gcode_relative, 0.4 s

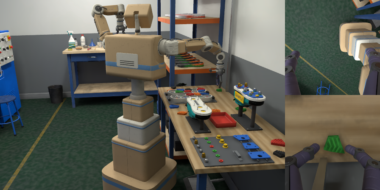R 491 -464 50, -1 1 -100, 83 56 0, 50, tips 0 -34 146, 0 33 146. L 287 372 385, 0 0 -100, 0 -100 0, 126, tips 0 75 146, 0 -74 147. Base. Camera -1619 -1164 649, 79 54 -30, 56 -83 -2

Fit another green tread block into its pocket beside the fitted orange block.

T1 G91 G1 X1.8 Y-1.3 Z-11.9
T2 G91 G1 X-0.5 Y0.2 Z0.1
